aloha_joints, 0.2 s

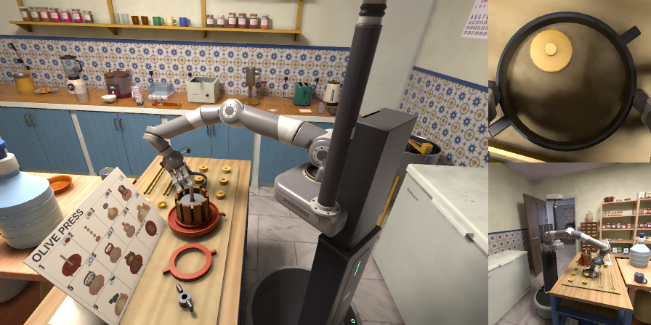R joints -19 76 32 45 -79 112 -142, 635 271 49, -23 -41 -88, -87 49 0, 135, tips 0 -83 176, 30 106 171, 0 75 178, -30 106 171. Torso joints 808. Base. Camera -356 738 758, 66 -56 -49, -63 -77 3
[-0.334, 1.334, 0.550, 0.792, -1.370, 1.954, -2.482, 0.88, 0.000, -0.083, 0.176, 0.030, 0.106, 0.171, 0.000, 0.075, 0.178, -0.030, 0.106, 0.171, 0.808, 0.000, 0.000, 0.000]

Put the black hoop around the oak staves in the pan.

[-0.334, 1.281, 0.540, 0.815, -1.365, 1.992, -2.509, 0.79, 0.000, -0.053, 0.180, 0.030, 0.098, 0.175, 0.000, 0.028, 0.177, -0.030, 0.098, 0.175, 0.808, 0.000, 0.000, 0.000]
